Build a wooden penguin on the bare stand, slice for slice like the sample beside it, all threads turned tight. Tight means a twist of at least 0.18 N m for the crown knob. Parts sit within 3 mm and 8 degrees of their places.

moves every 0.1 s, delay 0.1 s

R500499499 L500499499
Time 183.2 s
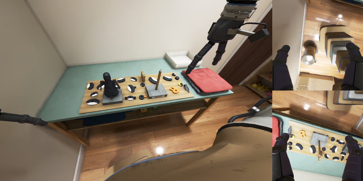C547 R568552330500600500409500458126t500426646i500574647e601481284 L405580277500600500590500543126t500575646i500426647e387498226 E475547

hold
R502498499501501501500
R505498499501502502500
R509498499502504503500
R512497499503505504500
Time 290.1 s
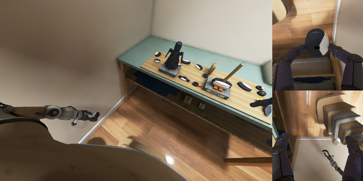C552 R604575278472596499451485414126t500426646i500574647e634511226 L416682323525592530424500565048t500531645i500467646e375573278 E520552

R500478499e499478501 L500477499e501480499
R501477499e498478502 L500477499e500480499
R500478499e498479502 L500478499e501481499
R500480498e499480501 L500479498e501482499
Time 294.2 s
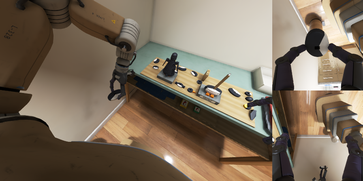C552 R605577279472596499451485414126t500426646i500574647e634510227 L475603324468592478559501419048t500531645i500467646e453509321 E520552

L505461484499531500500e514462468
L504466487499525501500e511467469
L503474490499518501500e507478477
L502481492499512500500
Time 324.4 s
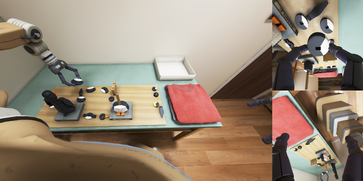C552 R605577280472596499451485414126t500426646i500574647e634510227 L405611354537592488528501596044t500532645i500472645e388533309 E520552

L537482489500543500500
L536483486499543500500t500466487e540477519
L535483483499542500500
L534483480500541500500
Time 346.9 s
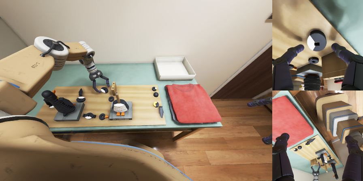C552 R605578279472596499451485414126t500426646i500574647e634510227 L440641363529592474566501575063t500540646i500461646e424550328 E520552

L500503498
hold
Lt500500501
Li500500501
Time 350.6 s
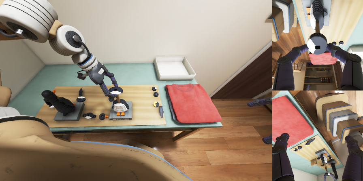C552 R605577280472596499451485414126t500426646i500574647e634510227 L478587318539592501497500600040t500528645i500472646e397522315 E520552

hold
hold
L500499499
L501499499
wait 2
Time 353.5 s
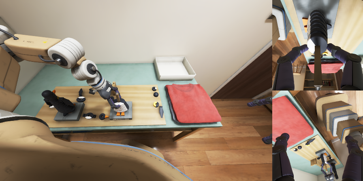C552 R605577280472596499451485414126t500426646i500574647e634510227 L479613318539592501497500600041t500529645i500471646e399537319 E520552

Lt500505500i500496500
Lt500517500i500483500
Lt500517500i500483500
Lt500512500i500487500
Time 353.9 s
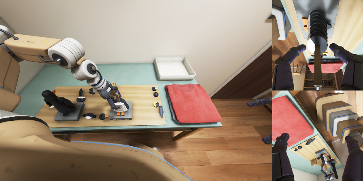C552 R605577280472596499451485414126t500426646i500574647e634510227 L479613318539592501497500600062t500540646i500462647e399537319 E520552

Li500495500
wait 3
L499498499
hold
L498498499
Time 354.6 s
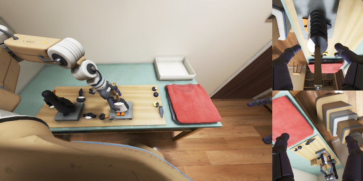C552 R605577280472596499451485414126t500426646i500574647e634510227 L478613318539592501497500600078t500548646i500453647e399537319 E520552

L491495499
L480492500500501500500
L466493504500508502500
L455498508500516504500
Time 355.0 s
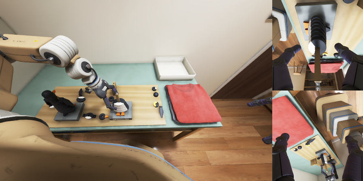C552 R605577280472596499451485414126t500426646i500574647e634510227 L472611318538592500499500600078t500548646i500453647e395536316 E520552

L451505512501524506500
L450512515502530508500e489499491
L451516516503534509500
L453516516504536509500
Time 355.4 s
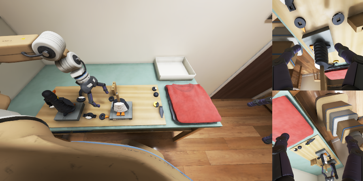C552 R605577280472596499451485414126t500426646i500574647e634510227 L452615324528595490535500594078t500548646i500453647e385537308 E520552

L453517515506538508500e503497502
L454518515507538508500e503496503
L454517516508538507500e498500500
L453517515509537506500e496503495
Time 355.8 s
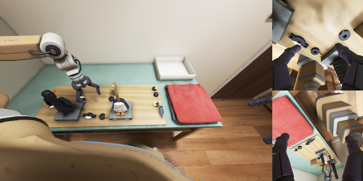C552 R605577280472596499451485414126t500426646i500574647e634511227 L432622330511598486579499561078t500548646i500453647e385536308 E520552

L452518515509535505500
L454517515509532504500
L459516513508526502500
L466512511506520501500
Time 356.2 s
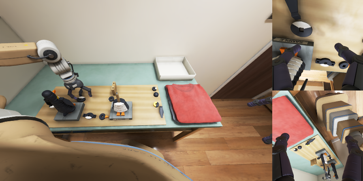C552 R605577280472596499451485414126t500426646i500574647e634510227 L412630336502600495599499517078t500548646i500453647e381539303 E520552

L474509508504514501500
L482505505503509501500
L491502502
L498499500501501501500
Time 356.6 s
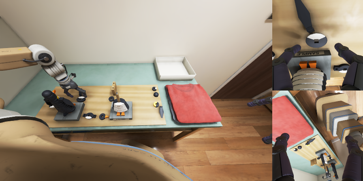C552 R605577280472596499451485414126t500426646i500574647e634510227 L402634340501600499600499499078t500548646i500453647e378541299 E520552

hold
L501498499
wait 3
L501498499
hold
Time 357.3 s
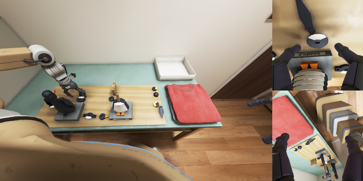C552 R605577280472596499451485414126t500426646i500574647e634510227 L402634340500600500600500499078t500548646i500453647e378541299 E520552

hold
hold
L500507498
L500514498
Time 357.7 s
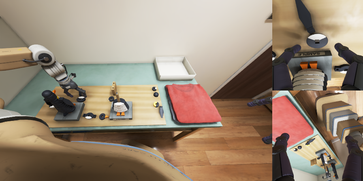C552 R605577280472596499451485414126t500426646i500574647e634510227 L402634340500600500600500499078t500548646i500453647e378541299 E520552

L500517499
L501514499501500500500
L500510499
L500506498
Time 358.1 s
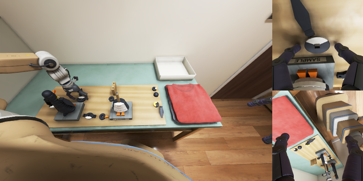C552 R605577280472596499451485414126t500426646i500574647e634510227 L402642340500600500600500499078t500548646i500453647e379542301 E520552

L500503498
hold
hold
Lt500493500i500507500
Lt500487500i500513500
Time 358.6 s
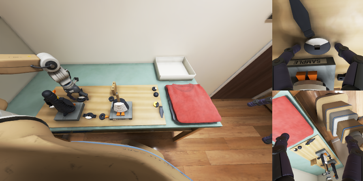C552 R605577280472596499451485414126t500426646i500574647e634510227 L402643340499600500600501499079t500548646i500453646e379543301 E520552

hold
Lt500495500
Lt500496500i500505500
Li500505500
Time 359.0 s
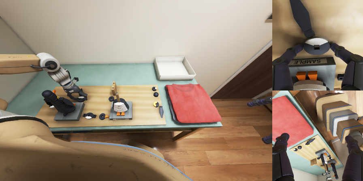C552 R605577280472596499451485414126t500426646i500574647e634510227 L402643340499600500600501499062t500537646i500458646e379543301 E520552

hold
Lt500497500
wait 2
Lt500499500i500501500
Lt500486497i500521497
Lt500473492i500540489
Lt500465487i500552480
L501498499t500468488i500552480
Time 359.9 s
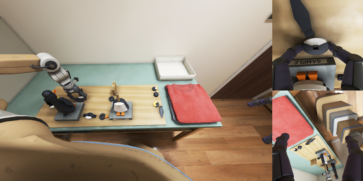C552 R605577280472596499451485414126t500426646i500574647e634510227 L402643340499600500600501499056t500532645i500460646e379543301 E520552

L503489500500499500500t500472490i500547484
L507479501500496500500t500474491i500543486
L516470503500486500500t500474492
L526466506500476500500i500542487
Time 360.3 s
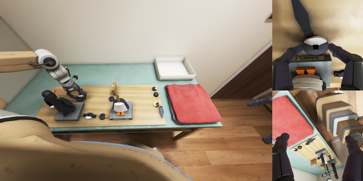C552 R605577280472596499451485414126t500426646i500574647e634510227 L404637340499600500600501504055t500531645i500460646e379542301 E520552

L533466508500468500500
L537468510500463500500e521485522
L538470509499460500500e525480524
L536471507499459500500e524478521
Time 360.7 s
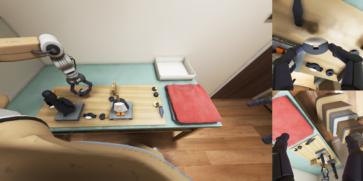C552 R605578280472596499451485414126t500426646i500574647e634511227 L418624345499600500587500550055t500532645i500460646e384538306 E520552

L535471504500458500500e525476518
L533472500500458500500e523475514
L532473496500457500500e523475511
L531473492500457500500e522475508
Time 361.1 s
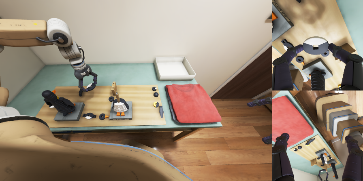C552 R605577280472596499451485414126t500426646i500574647e634510227 L433612346499600500541500591055t500532645i500460646e393527314 E520552

L529473487499458499500e517477504
L528473483499456499500e517475502
L525475480500457500500e515478500
L524475477500457500500t500475492e514479498
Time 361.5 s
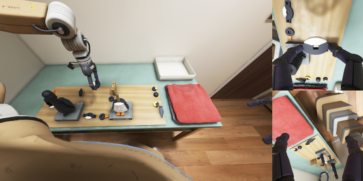C552 R605577280472596499451485414126t500426646i500574647e634510227 L445601341500600500479500598055t500532645i500460646e401516315 E520552

L524475474499457499500e513479497
L525474472499457499500e514480497
L527476472499458499500e518477496
L530478473499458499500e523476496
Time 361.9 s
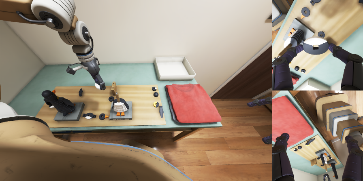C552 R605577280472596499451485414126t500426646i500574647e634510227 L456591330500600500426500567055t500532645i500460646e406507314 E520552

L534481474499460499500e528480499
L538486476499463499500
L536494482499470499500
L532502488499477499500
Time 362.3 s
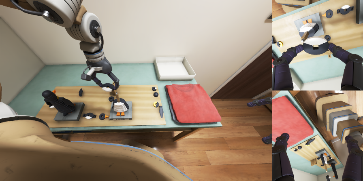C552 R605578280472596499451485414126t500426646i500574647e634510227 L469585321500600500403500522055t500532645i500460646e417498313 E520552

L522507493499485499500
L512510495500492499500
L504506498500497499500
L500502499500499499500
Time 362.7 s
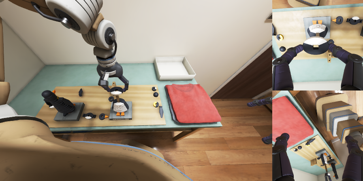C552 R605578280472596499451485414126t500426646i500574647e634510227 L479588318500600500400500498055t500532645i500460646e427499316 E520552

hold
hold
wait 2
L498499499
hold
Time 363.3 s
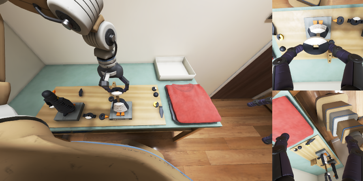C552 R605578280472596499451485414126t500426646i500574647e634510227 L479588318500600500400500497055t500532645i500460646e427499317 E520552

L498499499
hold
hold
L497500500
L496500500
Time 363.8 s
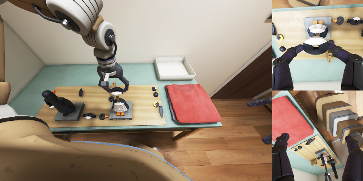C552 R605578280472596499451485414126t500426646i500574647e634510227 L479588318500600500400500497055t500532645i500460646e427499317 E520552

L495501500
L496501499
L497504499
L498508499
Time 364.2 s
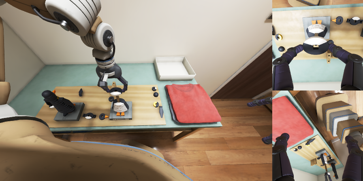C552 R605578280472596499451485414126t500426646i500574647e634510227 L477589318500600500400500497055t500532645i500460646e426500317 E520552

L499510499
L499511499
L499514499500500499500
L499519499e504510506
